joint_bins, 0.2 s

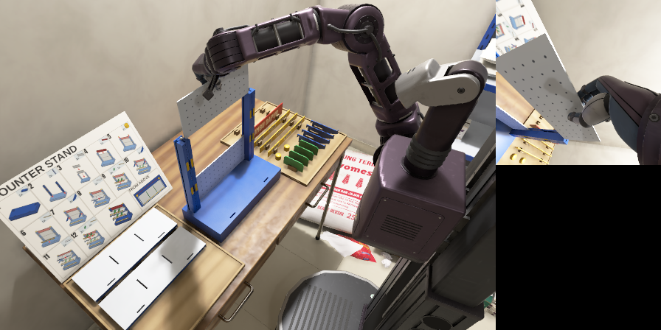R joints 149 -1 -138 76 109 -80 56, 542 -68 428, -2 -49 -87, 97 -23 10, 13, tips 12 26 105, 21 52 106, 5 52 105, -9 35 51, -18 33 46. Torso joints 572. Base. Camera 172 545 873, 29 -64 -72, -91 -41 0

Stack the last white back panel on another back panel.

128 129 128 128 128 128 128 41 128 128 128 128 128 128 128 128 128 128 128 130 128 128 129 128 128 128 128
